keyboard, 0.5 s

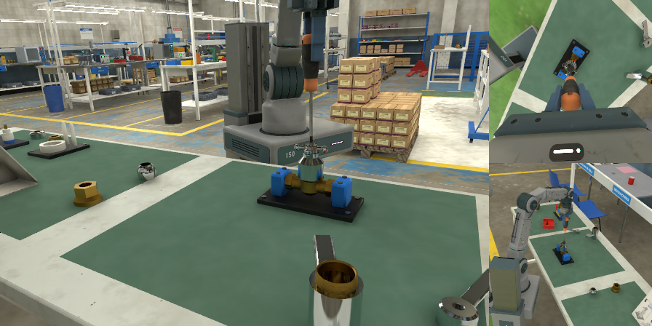R 125 25 684, 0 100 0, 14 0 -99, 31. Base. Camera 325, -1 32 95, 100 4 0

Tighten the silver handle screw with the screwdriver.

> e57 x10
